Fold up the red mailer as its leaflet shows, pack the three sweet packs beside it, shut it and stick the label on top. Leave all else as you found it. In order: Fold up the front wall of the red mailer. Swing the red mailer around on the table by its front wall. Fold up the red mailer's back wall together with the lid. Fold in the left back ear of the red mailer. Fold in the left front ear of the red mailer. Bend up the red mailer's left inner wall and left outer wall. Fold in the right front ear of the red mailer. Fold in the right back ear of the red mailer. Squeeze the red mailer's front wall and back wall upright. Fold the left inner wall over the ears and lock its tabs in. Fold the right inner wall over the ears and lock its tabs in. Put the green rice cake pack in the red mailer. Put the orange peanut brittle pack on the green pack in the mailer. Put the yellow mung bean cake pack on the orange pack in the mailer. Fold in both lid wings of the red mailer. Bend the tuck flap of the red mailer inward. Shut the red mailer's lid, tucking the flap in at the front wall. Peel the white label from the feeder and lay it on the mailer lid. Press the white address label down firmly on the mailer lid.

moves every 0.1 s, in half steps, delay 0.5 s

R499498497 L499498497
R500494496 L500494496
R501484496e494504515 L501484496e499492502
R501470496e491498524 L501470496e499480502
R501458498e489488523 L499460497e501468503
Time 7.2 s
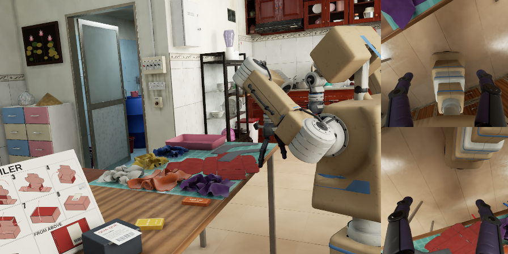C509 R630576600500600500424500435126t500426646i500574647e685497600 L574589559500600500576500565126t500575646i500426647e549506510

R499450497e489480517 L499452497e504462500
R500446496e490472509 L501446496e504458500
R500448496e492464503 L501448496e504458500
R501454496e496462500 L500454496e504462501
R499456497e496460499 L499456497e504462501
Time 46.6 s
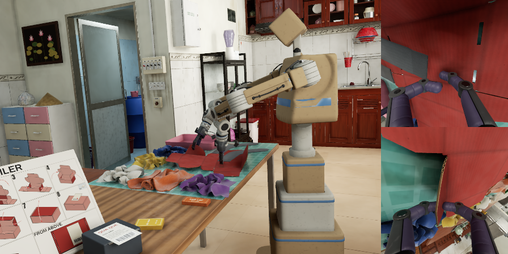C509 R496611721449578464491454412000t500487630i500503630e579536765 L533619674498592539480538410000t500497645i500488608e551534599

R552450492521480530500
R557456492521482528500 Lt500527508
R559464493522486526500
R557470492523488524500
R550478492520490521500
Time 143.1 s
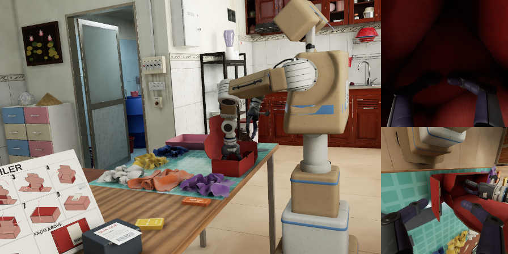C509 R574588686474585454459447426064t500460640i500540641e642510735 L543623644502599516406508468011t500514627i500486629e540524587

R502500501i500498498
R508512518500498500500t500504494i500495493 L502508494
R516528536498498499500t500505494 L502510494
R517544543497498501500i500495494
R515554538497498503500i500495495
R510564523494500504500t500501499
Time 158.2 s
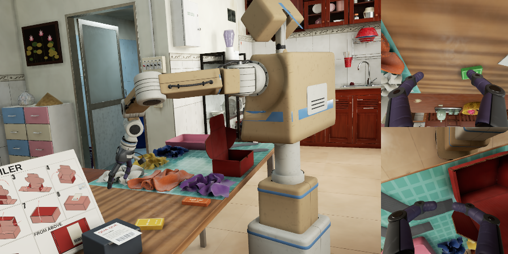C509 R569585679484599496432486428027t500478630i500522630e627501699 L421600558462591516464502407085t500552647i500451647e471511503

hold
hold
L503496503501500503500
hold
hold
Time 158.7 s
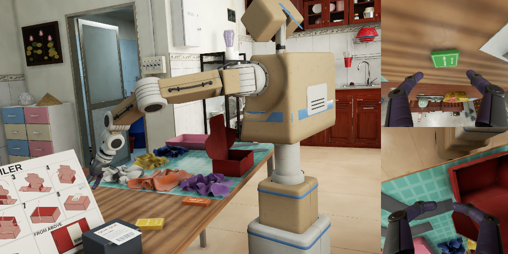C509 R569585679484599496432486428027t500478630i500522630e627501699 L397604544446584512479500402089t500554647i500447647e471517504

hold
hold
hold
R504498501
hold
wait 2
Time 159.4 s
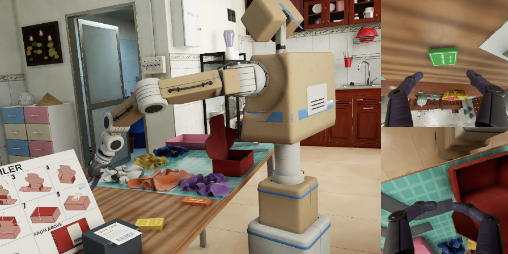C509 R569585679484599496432486428027t500478630i500522630e627501699 L396604544445583512479500402089t500554647i500447647e471517504

L495520502500498500500t500496500i500502500
L488544504t500492500i500508500
L488554504t500497500i500502500
L489550502t500495500i500507500
R503498499 L491542501t500503499i500497499
L493532502499498502500
L497518501i500496500
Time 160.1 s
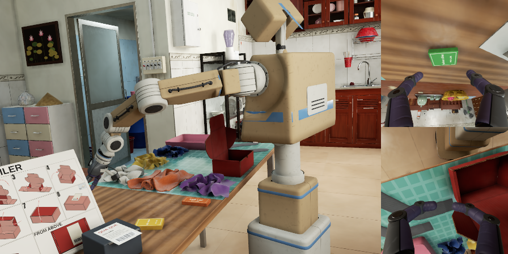C509 R569585679484599496432486428027t500478630i500522630e628501699 L395607544445583511480500402087t500552647i500448647e471520508

Lt500502500i500498500
L504500500500500500500
Lt500492500i500507500
Lt500496500i500503500
Lt500491500i500512500
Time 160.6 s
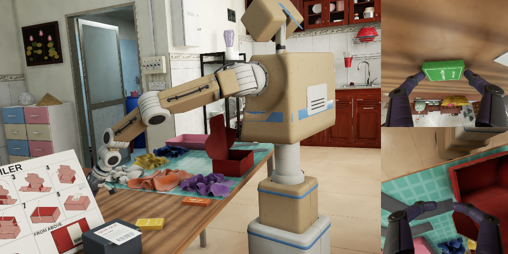C509 R569585679484599496432486428027t500478630i500522630e628501699 L392619545445583511480500402083t500550646i500451646e472529516

Lt500485499i500523498
L503500497t500481498i500529496
Lt500483498i500526496
Lt500479497i500529495
hold
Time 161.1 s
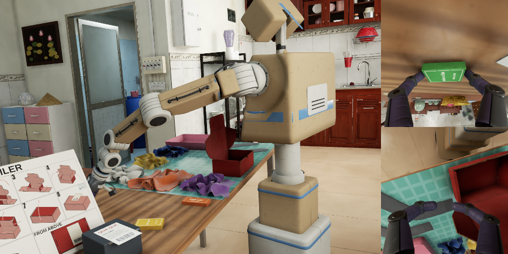C509 R569585679484599496432486428027t500478630i500522630e628501699 L392619545445583511481500402079t500548646i500452646e472529516

hold
L508472497
L516444498e492450471
L528424506500504496500
L545426517499510487500
L573436537496520477500
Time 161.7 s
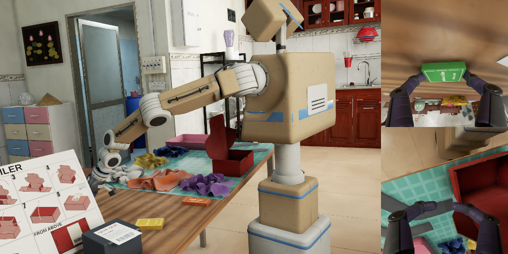C509 R569585679484599496432486428027t500478630i500522630e628501699 L391619545445583511481500402069t500543646i500457646e472529516

L595448554495528468500
L606452565495532464500
L608454566494532461500
L608456566494532461500
L605456562495530464500e497466552
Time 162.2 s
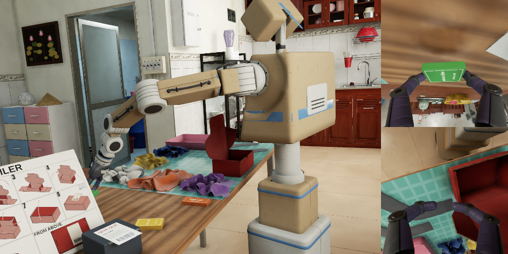C509 R569585679484599496432486428027t500478630i500522630e628501699 L401604549453587514473501404069t500543646i500457646e470515507

L591462553495526468500
L572468541495522474500
L543482523498512484500
hold
hold
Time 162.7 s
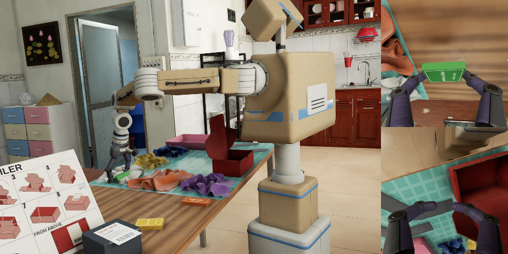C509 R569585679484599496432486428027t500478630i500522630e627501699 L429594566487598518449509415069t500543646i500457646e469506513

hold
L503496499 B499498502
B497489508
B493477516
B489465525
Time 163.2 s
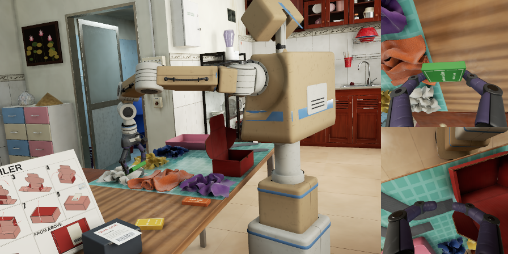C509 R569585679484599496432486428027t500478630i500522630e628501699 L439590572501599516442514420069t500543646i500457646e469504519

B487457531
B486450536
B484444540
B484444540
B484446538
